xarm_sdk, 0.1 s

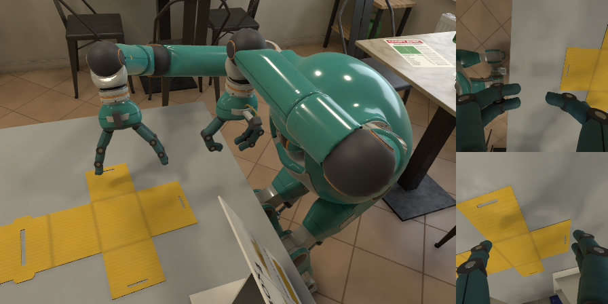R 585 -23 68, -3 36 -93, -96 26 13, 126, tips 0 -75 146, 12 74 147, -12 74 147. L 384 71 121, 7 2 -100, 100 -5 7, 35, tips 0 28 129, 12 -24 131, -12 -24 131. Base. Camera 699 589 639, -39 -65 -66, -89 46 8
right.set_servo_cartesian([584.5, -23.2, 67.9, 171.8, 19.7, -108.2])
right.set_gripper_position(850)
right.move_thumb(0.0, -74.9, 145.6)
right.move_index(11.5, 73.7, 146.7)
right.move_middle(-11.5, 73.7, 146.7)
left.set_servo_cartesian([384.2, 71.0, 121.5, 176.0, -1.1, 87.3])
left.set_gripper_position(233)
left.move_thumb(0.0, 28.0, 129.1)
left.move_index(11.5, -23.7, 130.7)
left.move_middle(-11.5, -23.7, 130.7)
base.move(0.0, 0.0, 0.0)

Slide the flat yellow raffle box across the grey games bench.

right.set_servo_cartesian([603.0, 27.3, 51.4, 177.2, 9.3, -98.8])
right.move_index(11.5, 73.6, 146.8)
right.move_middle(-11.5, 73.6, 146.8)
left.set_servo_cartesian([371.7, 72.9, 108.5, 175.9, -0.4, 100.8])
left.set_gripper_position(211)
left.move_thumb(0.0, 24.6, 129.6)
left.move_index(11.5, -23.3, 130.8)
left.move_middle(-11.5, -23.3, 130.8)
base.move(0.0, 0.1, 0.0)
